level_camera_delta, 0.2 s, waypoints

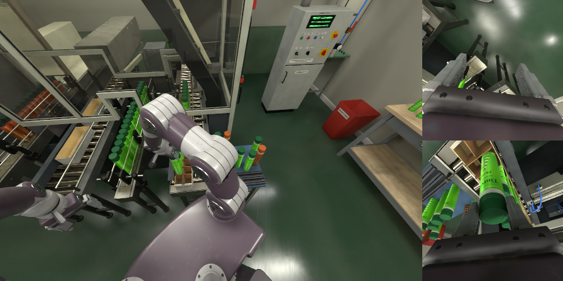R -220 677 424, 10 95 31, -96 0 29, 51. L -483 599 105, 0 100 0, -71 0 -71, 94. Base. Head -45 52. Camera 1040, 0 79 62, 100 0 0

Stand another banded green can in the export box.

R500511500500501500490 L500500500 B500500500
